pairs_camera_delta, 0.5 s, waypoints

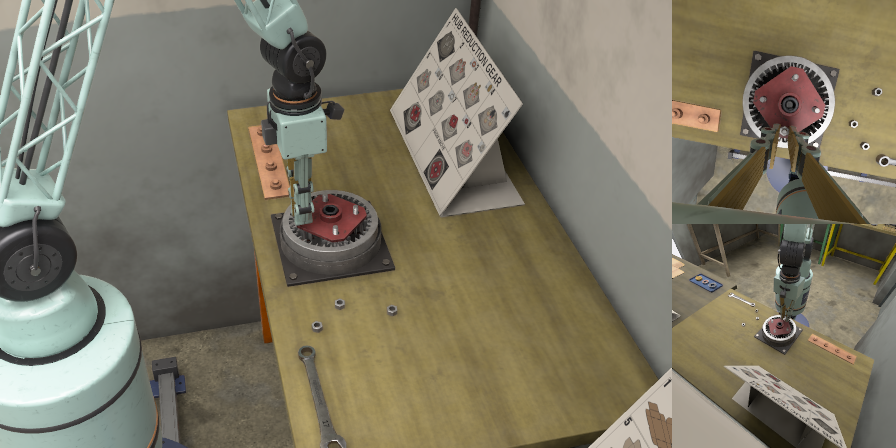R -66 -28 1633, 2 76 65, 26 62 -74, 17. Camera 1938, -1 -76 -65

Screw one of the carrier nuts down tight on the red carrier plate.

position x=+0 y=-3 z=+3 rotation rx=+1.0 ry=+34.4 rz=+29.3 grip=-4
